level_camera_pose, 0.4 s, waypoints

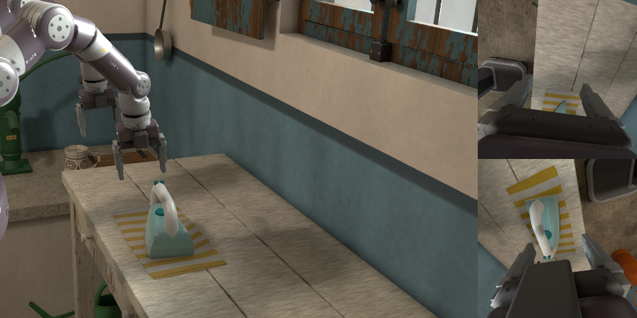R -213 570 1487, 7 99 11, -95 11 -31, 94. L -382 576 1830, 7 99 9, 90 -10 43, 94. Camera 795, 2 34 94, 100 -5 0
R447643622507599511405511469094 L404644708507599509590490543094

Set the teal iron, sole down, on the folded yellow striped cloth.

R443638614506600508405508470094
